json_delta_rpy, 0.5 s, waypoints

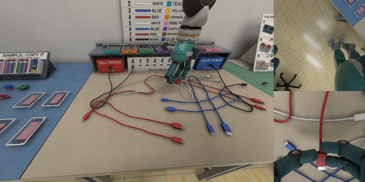R 274 -382 52, 0 0 -100, -12 -99 0, 7, tips 0 -11 129, 12 10 131, -12 16 130. L 346 331 490, 0 0 -100, 0 -100 0, 126, tips 0 75 145, 12 -74 147, -12 -74 147. Base. Head -46 39. Camera 168 -61 252, 54 -56 -63, -72 -70 0

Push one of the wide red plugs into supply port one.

{"right": {"position": {"x": 41.7, "y": 20.7, "z": 8.0}, "rotation": {"roll": -0.1, "pitch": -0.1, "yaw": 45.4}, "grip": 0.00, "thumb": {"thumb_x": 0.0, "thumb_y": 14.7, "thumb_z": -10.4}, "index": {"index_x": 0.0, "index_y": -13.7, "index_z": -8.4}, "middle": {"middle_x": 0.0, "middle_y": -13.4, "middle_z": -6.6}}, "left": {"position": {"x": 0.1, "y": 0.0, "z": -0.1}}, "base": {"forward": 0.1, "left": 0.0, "turn_left": 0.0}, "head": {"pan": 0.1, "tilt": 0.0}}
